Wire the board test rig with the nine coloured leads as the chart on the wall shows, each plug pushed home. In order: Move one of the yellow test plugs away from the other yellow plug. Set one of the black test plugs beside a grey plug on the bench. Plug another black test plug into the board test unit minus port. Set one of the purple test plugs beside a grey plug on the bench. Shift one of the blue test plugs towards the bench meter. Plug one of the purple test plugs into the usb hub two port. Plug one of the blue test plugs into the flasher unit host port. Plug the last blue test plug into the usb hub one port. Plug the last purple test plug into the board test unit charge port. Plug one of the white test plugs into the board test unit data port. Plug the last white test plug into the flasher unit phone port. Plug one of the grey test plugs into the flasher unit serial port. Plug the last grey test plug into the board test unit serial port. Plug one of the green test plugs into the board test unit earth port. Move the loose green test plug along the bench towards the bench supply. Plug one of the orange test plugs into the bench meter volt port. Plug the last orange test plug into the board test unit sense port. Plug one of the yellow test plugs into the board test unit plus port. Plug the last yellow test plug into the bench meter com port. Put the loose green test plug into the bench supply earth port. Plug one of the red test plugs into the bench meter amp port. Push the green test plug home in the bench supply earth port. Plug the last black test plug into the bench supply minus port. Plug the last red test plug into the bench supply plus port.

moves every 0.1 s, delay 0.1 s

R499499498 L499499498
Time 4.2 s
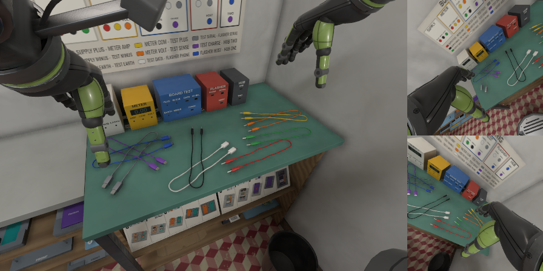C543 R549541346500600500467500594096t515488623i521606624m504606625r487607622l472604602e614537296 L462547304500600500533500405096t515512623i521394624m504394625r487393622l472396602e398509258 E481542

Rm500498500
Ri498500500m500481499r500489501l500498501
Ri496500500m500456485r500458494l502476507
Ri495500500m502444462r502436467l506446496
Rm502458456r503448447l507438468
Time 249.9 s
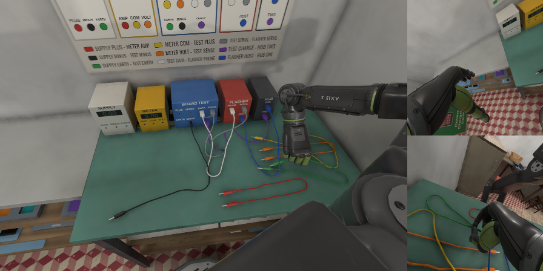C550 R578632337521598498494500400000t518536607i520548608m507545562r490543556l478542551e607555312 L391579257500600500550500413096t515512623i521394624m504394625r487393622l472396602e383553165 E471549

R474455493500517500500i502488491
R455465493500514500500
R443480494500510500500
R438494494499507500500e477494528 Le499500500
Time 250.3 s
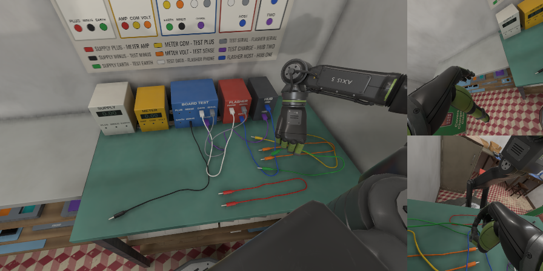C550 R564615334519598495471501404000t518536607i520548608m507545562r490543556l478542551e609553310 L391579257500600500550500413096t515512623i521394624m504394625r487393622l472396602e383553166 E471550

R437501493499506500500e471494530
R437502493500506500500e469496530
R437503492500505500500e464498530
R437503493500505501500e462497528
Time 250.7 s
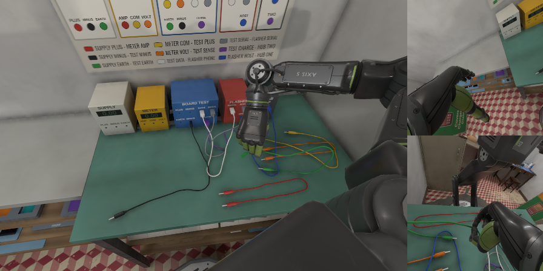C550 R536615331520598492462500407000t518536607i520548608m507545563r490543556l478542551e597551322 L391579257500600500550500413096t515512623i521394624m504394625r487393622l472396602e383553166 E471550

R438509494500507501500
R440515496500509501500
R443522499500511501500
R448529501501512501500
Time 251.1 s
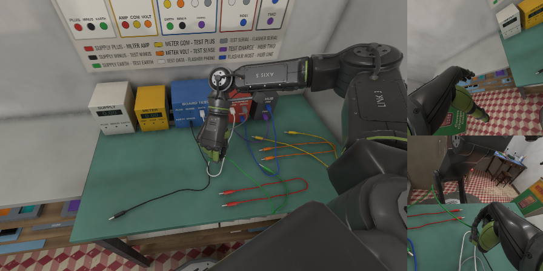C550 R510620329519598489452500412000t518536607i520548608m507545563r490543556l478542551e579551334 L391579257500600500550500413096t515512623i521394624m504394625r487393622l472396602e383553166 E471550

R465537499501515501500
R483542495501517502500
R496539495501513502500
R502532497501508501500
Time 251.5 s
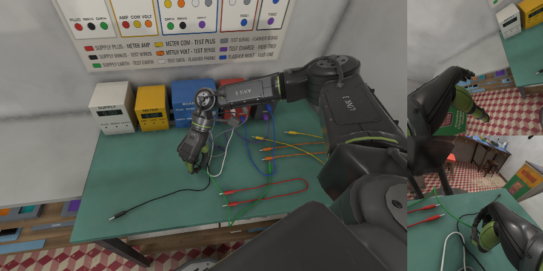C550 R496636327516598486434500425000t518536607i520548608m507545563r490543556l478542551e569558337 L391579257500600500550500413096t515512623i521394624m504394625r487393622l472396602e384553165 E471549

R503521498
R502511499
R501504500
hold
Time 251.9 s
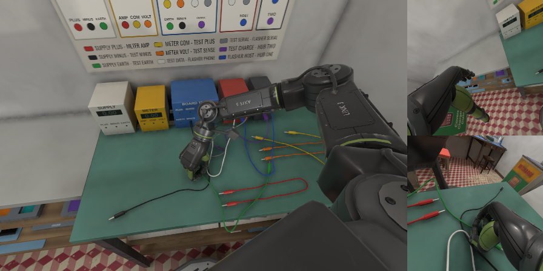C550 R496644327515598485430500428000t518536607i520548608m507545563r490543556l478542551e568563337 L391579257500600500550500413096t515512623i521394624m504394625r487393622l472396602e383553166 E471549

hold
hold
hold
hold
hold
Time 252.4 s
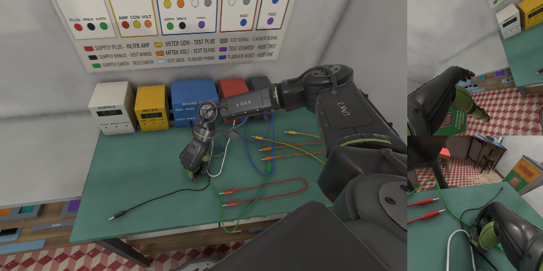C550 R497644327515598486430500428000t518536607i520548608m507545563r490543556l478542551e569563337 L391579257500600500550500413096t515512623i521394624m504394625r487393622l472396602e383553166 E471549

hold
Rt501512493i502490492m500500501
Rt500504497i500502497m500499505r500498504l501499503
Rt500492499i498516500m500498508r500496505l501497505
Rt499490498i497521500m500499505r500498509l501498507
Rt499486501i497519501m500500507r500499506
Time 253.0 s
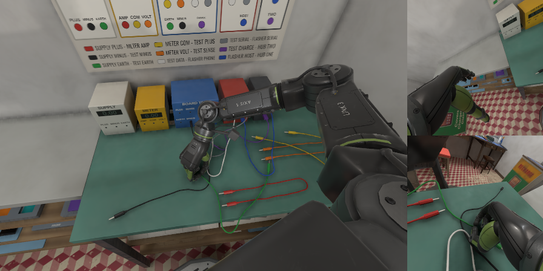C550 R497644327515598486430500428001t518534606i519556607m507544569r490540560l479540554e568563337 L391579257500600500550500413096t515512623i521394624m504394625r487393622l472396602e383553166 E471549

Rt499492501i498509500r500500504l500500504
Ri500503500r500500502
hold
R502497499
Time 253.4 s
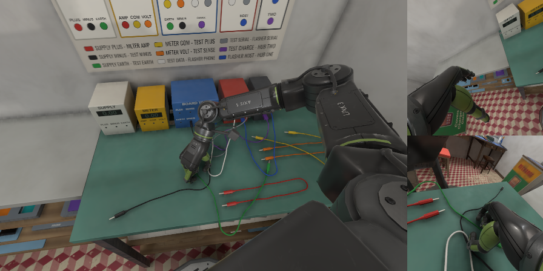C550 R497644327515598486430500428018t517524606i517570607m507544574r490540566l479539559e568563337 L391579257500600500550500413096t515512623i521394624m504394625r487393622l472396602e383553166 E471549

R502493499
R501486500
R500477500
R502471498500501500500
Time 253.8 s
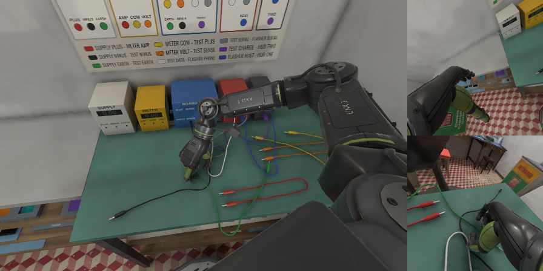C550 R497640327515598486430500428019t517524606i517570607m507544574r490540566l479539559e569562337 L391579257500600500550500413096t515512623i521394624m504394625r487393622l472396602e383553166 E471549

R505469495
R507472494e511485497
R506479494e507488498
R505487495
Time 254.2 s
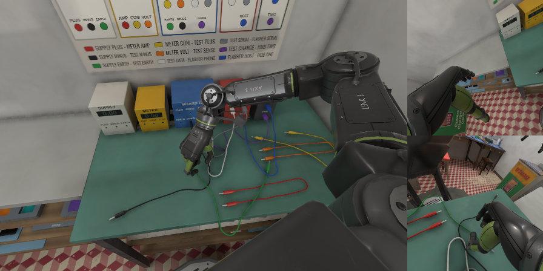C550 R499628325515598486430500429019t517524606i517570607m507544574r490540566l479539559e574556336 L391579257500600500550500413096t515512623i521394624m504394625r487393622l472396602e383553166 E471549

hold
R501498499
hold
hold
R500500500501493499500t501505500i500495500
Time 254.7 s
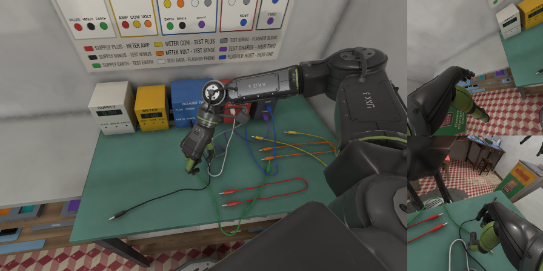C550 R499626324515598486430500429019t517524606i517570607m507544574r490540566l479539559e576554335 L391579257500600500550500413096t515512623i521394624m504394625r487393622l472396602e383553166 E471549

R500501500502486498500
R498501501505481497500
R497501502507477497500t500502500i500498500
R498501502508475497500t500501500
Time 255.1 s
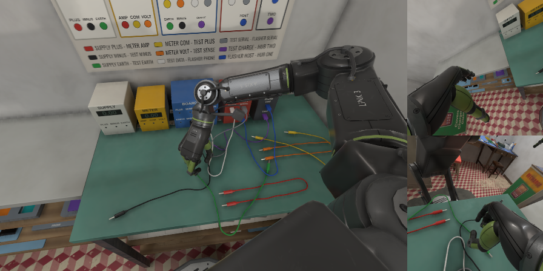C550 R499626325519598492444505417012t518528607i517566607m507544574r490540566l479539559e570553337 L391579257500600500550500413096t515512623i521394624m504394625r487393622l472396602e383553166 E471550

R498501501509475498500t499498500i500499500
R498501501510476499500t500503498i501494498m500500498r500500498l500500499
R499501501510476500500t500501499i500498499m499500500r500501500l500499500
R499501502509475501500t501506498i501495498m500500498r500500498l500500498
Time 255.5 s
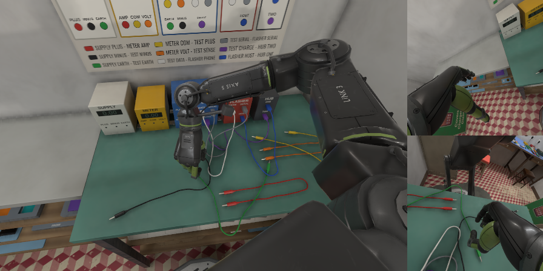C550 R498627327521597514479518404011t517528606i518564607m507544574r490540566l479539559e560551340 L391579257500600500550500413096t515512623i521394624m504394625r487393622l472396602e384553166 E471549

R498501502508475502500t500499501i499503501m500500502r500500501l500500501
R499501502507475503500e490493501
R499501502507475503500m500500502
R499501502506475503500i500501501
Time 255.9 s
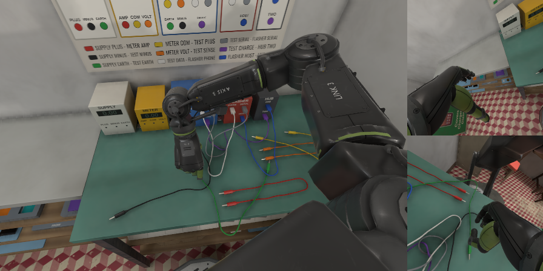C550 R496628329509594532515530406008t517530606i518563607m507544574r490540565l478539559e554549340 L391579257500600500550500413096t515512623i521394624m504394625r487393622l472396602e384553166 E471550

R499502502504475502500
R500502502502474501500
R500501502501474501500
R499501503501474500500
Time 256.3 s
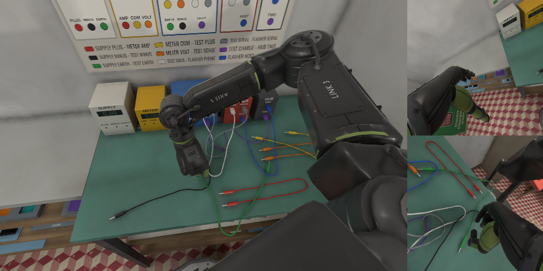C550 R495629330492592538549537421010t517529606i518565608m506544574r490540566l478539560e551548341 L391579257500600500550500413096t515512623i521394624m504394625r487393622l472396602e384553166 E471550

R499502503500474498500
R499502503500475496500
R499501503500475494500e485495500
R498501503501475493500
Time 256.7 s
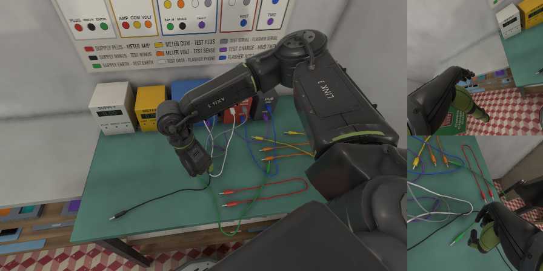C550 R493630331480592533577535447010t517529606i518565608m506544574r490540566l478539560e548548341 L391579257500600500550500413096t515512623i521394624m504394625r487393622l472396602e384553165 E471550

R499502502502476491500
R499502503504477490500
R499501503505477490500
R499501502506477490500
